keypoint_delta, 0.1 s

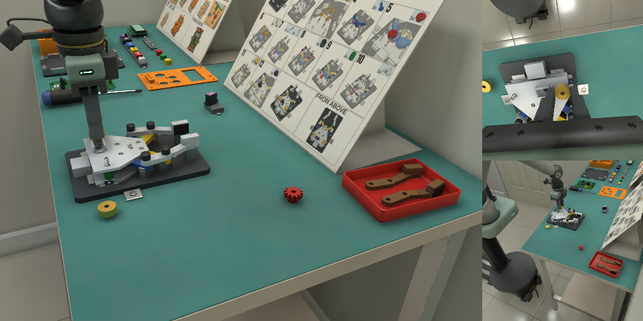R -221 302 590, 1 100 0, -37 0 93, 23. Camera 363, 1 52 85, 100 -3 0

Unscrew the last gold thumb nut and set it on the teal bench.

R500500501499501525501501471
